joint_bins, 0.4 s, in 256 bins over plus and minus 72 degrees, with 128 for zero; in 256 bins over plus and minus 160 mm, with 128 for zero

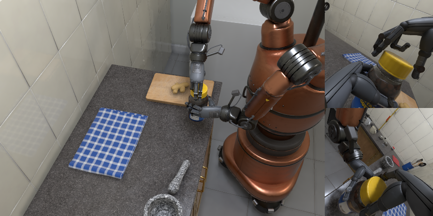R joints 18 38 35 109 -43 19 -10, 499 -39 218, -1 1 -100, 64 77 0, 80, tips 12 -7 104, 20 85 106, 6 86 105, -9 34 56. L joints 0 61 -6 111 -58 -65 80, 502 -41 158, -3 -98 -20, -100 4 -1, 77, tips 12 6 104, 17 -88 105, 3 -80 106, -12 -79 102. Torso joints 221. Camera 997 665 1106, -28 -59 -75, -88 48 -5

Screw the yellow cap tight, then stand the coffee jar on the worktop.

147 159 167 99 137 183 53 255 128 128 128 128 128 128 128 128 128 128 128 128 128 128 128 128 128 128 128 196 128 129 129 128 127 128 128 128 128 127 129 129 128
